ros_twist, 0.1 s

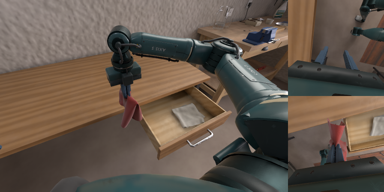R 459 -155 969, 2 0 -100, -4 -100 0, 4. L 407 249 962, 0 -10 -100, -100 0 0, 50. Base. Head -29 43. Camera 102 -40 1303, 64 -35 -68, -48 -88 0

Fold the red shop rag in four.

right_twist: {linear: {x: -0.050, y: -0.154, z: -0.025}, angular: {x: -0.03, y: 0.00, z: 0.04}}
right_gripper: {position: 0.005}
left_twist: {linear: {x: 0.000, y: 0.000, z: 0.000}, angular: {x: 0.00, y: 0.00, z: 0.00}}
left_gripper: {position: 0.050}
cmd_vel: {linear: {x: 0.000, y: 0.000}, angular: {z: 0.00}}
head: {pan: 0.00, tilt: 0.00}
